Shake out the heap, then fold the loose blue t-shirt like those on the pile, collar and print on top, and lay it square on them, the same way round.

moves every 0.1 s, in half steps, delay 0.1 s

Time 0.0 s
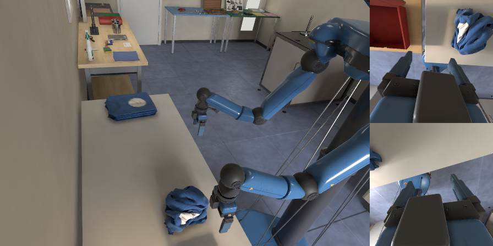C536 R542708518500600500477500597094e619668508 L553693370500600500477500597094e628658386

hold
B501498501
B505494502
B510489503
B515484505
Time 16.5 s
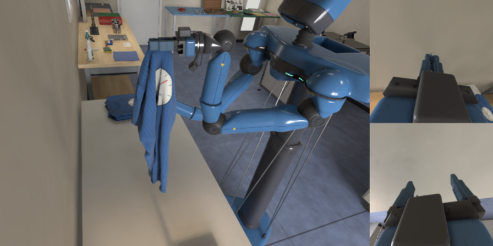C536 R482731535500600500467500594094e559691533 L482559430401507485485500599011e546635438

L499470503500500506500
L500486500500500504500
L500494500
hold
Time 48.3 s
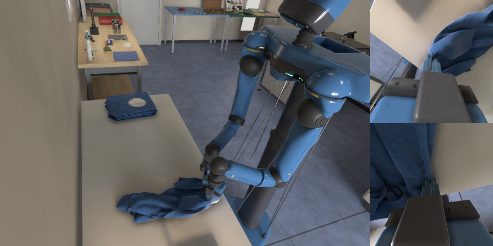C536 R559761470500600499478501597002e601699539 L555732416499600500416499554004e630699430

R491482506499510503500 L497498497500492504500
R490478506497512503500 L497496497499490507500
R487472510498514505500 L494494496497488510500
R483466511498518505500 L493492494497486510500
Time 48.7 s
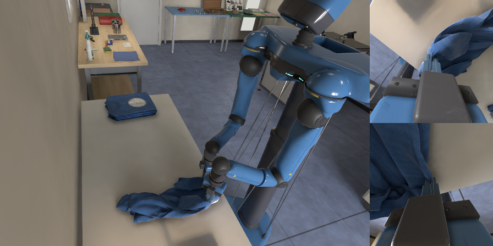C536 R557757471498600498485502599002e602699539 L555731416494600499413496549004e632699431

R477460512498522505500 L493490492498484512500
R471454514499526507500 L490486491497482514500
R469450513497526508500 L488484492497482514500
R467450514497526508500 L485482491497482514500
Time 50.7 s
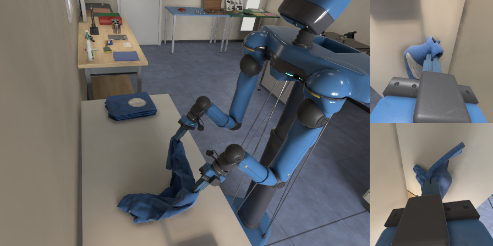C536 R510698484449582475564556552002e595699531 L533697403443580483420441489004e628699429

R444442510483524511500 L471446482502486516500
R450450510487522510500 L474452485502488514500
R455458507489518509500 L478458489501490513500
R464466506490516508500 L483466490500490511500
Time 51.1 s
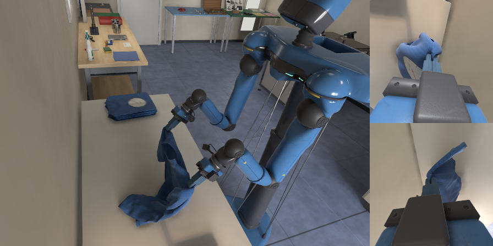C536 R497686486438575475567566533002e586698527 L526686399436574479429432480004e620698427

R474474506493512505500 L487474490500492506500
R483480505495508504500 L491480493500496504500
R491490504 L496488495499498503500
R496496502
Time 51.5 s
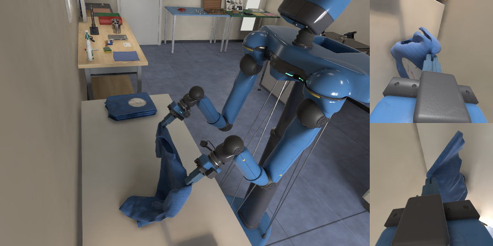C536 R492681487434571476567570524002e581697524 L523681398433571476433429477004e616697426

L502500499
hold
hold
hold
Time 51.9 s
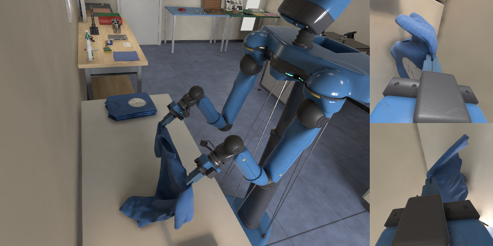C536 R492681487434571476567570524002e580697524 L523681398433570476434429477004e615697426

hold
hold
hold
hold
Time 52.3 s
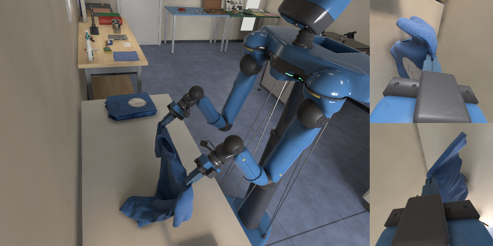C536 R492681487434571476567570524002e580697524 L523681398433570476434429477004e615697426

hold
hold
hold
hold
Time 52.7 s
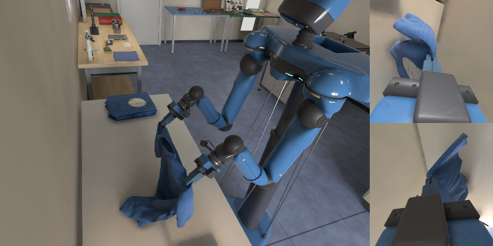C536 R492681487434571476567570524002e580697524 L523681398433570476434429477004e615697426

hold
hold
hold
hold
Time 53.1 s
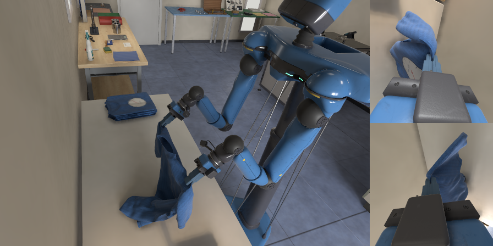C536 R492681487434571476567570524002e580697524 L523681398433570476434429477004e615697426

hold
hold
hold
hold
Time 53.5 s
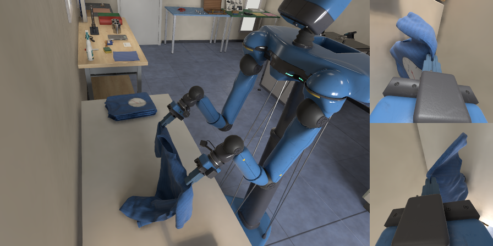C536 R492681487434571476567570524002e580697524 L523681398433570476434429477004e615697426

hold
hold
hold
hold
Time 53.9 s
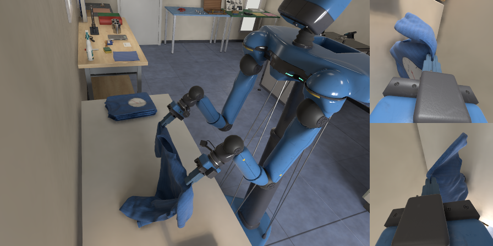C536 R492681487434571476567570524002e580697524 L523681398433570476434429477004e615697426

hold
hold
hold
L502498499
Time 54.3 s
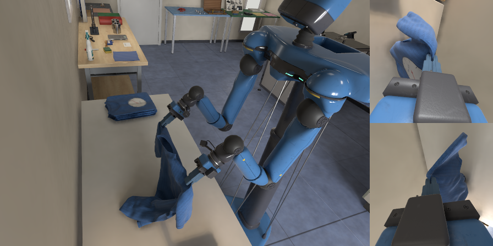C536 R492681487434571476567570524002e580697524 L523681398433570476434429477004e615697426

R496490502499502503500 L499490498499500503500
R494480500 L494480496498500505500
R488468498499500507500 L489468494498498505500
R483456496497500510500 L485458491497498508500
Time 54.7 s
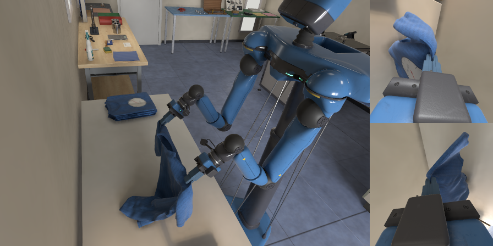C536 R491678487432570476566572523002e579697524 L522677397431569476435427477004e614697426

R479444496496500510500 L481446490496500510500
R476434495496500512500 L478434488494500511500
R472422494495502515500 L473422487493500514500
R468412491494502517500 L471412486492500518500
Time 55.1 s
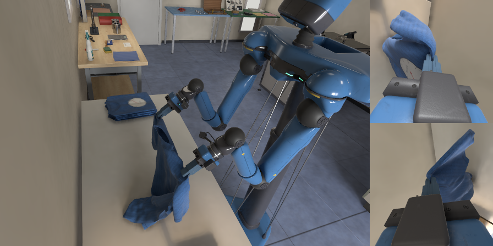C536 R486665485427563474559578521002e571695520 L517665395426562474441422479004e606695423

R468408491495500519500 L470406484492500518500
R468406491495500519500 L470406484492500518500
R469404493495502519500 L471406486492498518500
R471406492494502517500 L473406487492498518500
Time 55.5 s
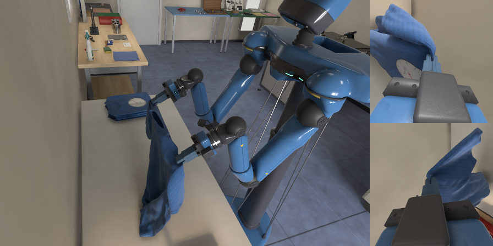C536 R479645483419551471548586517002e558688514 L510645393418550471453414483004e592689419

R471406492494500517500 L473406487493500516500
R472406494494500517500 L473406487493500516500
R474406493495502515500 L473406487493498514500
R474406493495502513500 L475404486495498513500
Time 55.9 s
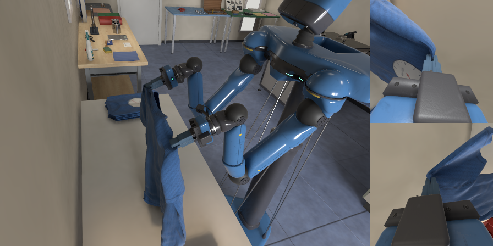C536 R472624481413539469537592513002e545679509 L504624390413539469463408487004e579679415

R474404493495500515500 L476404488495500513500
R474406493497500514500 L476406488495500513500
R476406495496502512500 L476406488495498513500
R476406495496502512500 L478406489495498513500
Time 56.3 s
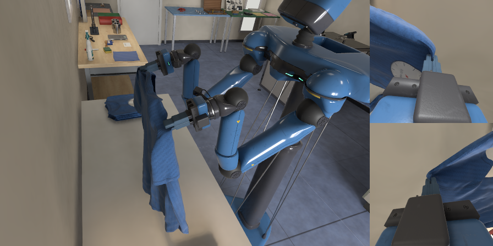C536 R466604479410530468528595510002e533666504 L498604388410530468472405490004e566666411

R479414496496500512500 L481414490495500513500
R481424497496500512500 L484424492494500511500
R486438497497502510500 L488436492495498509500
R489450500499502509500 L491448493497498508500
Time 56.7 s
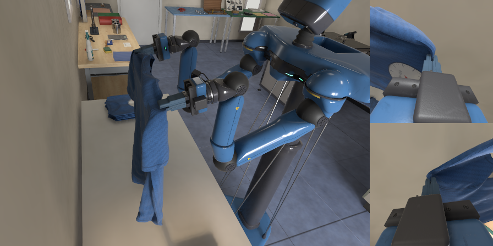C536 R462586477408522467521598507002e525654501 L494586387408521468480402493004e558654408

R494462500499502507500 L493462494496500506500
R494472500 L496472495497500503500
R496484502499500503500 L498484496499498503500
hold
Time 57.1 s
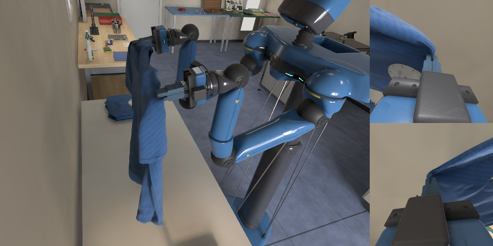C536 R460578477407518467517598506002e522648499 L492578386407518468483402494004e555648407

hold
hold
hold
R470466491 L471466486
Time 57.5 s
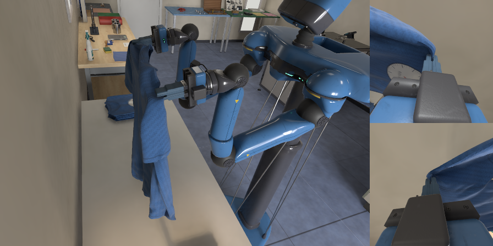C536 R460578477407517467517598505002e522647500 L492578386407517467484402494004e555648407

R452450483 L452448478
R509524507 L511522500
R568592529 L570592523
R519520510501502502500 L519520505
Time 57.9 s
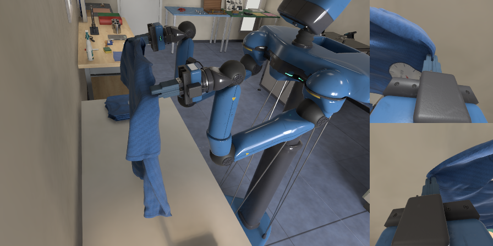C536 R459580476407518467517598505002e521645499 L491580385407517468484402494004e553645407

R433406478 L435406473
R450436484 L452436478
R537558515 L537556511
R585610532 L585610528
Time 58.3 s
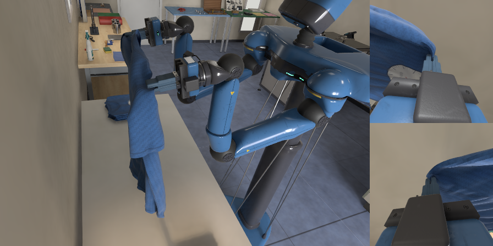C536 R455574475407518467517598505002e519640499 L487574384407518467483402494004e552640406

R524518512 L525518507
R435406479 L437404474
R431416479 L435414473
R512534508 L514532503
